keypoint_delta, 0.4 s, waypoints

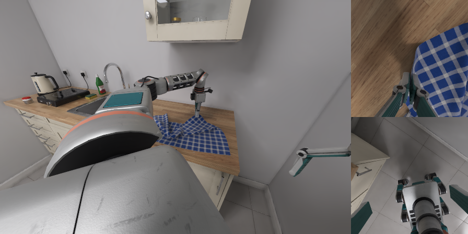R 316 260 100, 0 100 0, 41 0 -91, 144. L 154 418 731, 3 100 5, 15 5 -99, 2. Camera 1392, 0 51 86, 100 0 0

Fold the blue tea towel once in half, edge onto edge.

R500500500498500504502500496 L501440417533490561530484550
